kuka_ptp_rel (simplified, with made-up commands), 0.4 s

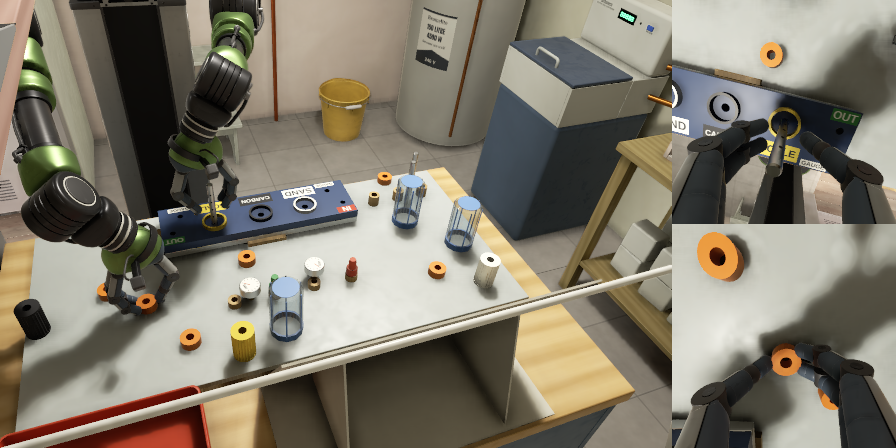R joints -15 33 38 42 -73 80, 598 -12 32, 0 0 -100, 20 -98 0, 23, tips 0 -20 145, 12 20 147, -12 21 147. L joints -10 -5 103 31 -82 111, 442 113 98, 2 10 -99, 21 -97 -9, 34, tips 0 26 146, 12 -25 147, -12 -25 147. Torso joints 816. Base. Camera 1228 108 722, -72 23 -66, 27 96 5

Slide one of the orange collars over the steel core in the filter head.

R: PTP_REL {A1 -0.51, A2 -3.39, A3 9.57, A4 -1.00, A5 -4.29, A6 4.59}
R: GRIP(8.8)
L: PTP_REL {A1 0.75, A2 0.41, A3 8.33, A4 -0.39, A5 -7.29, A6 4.99}
L: GRIP(34.3)
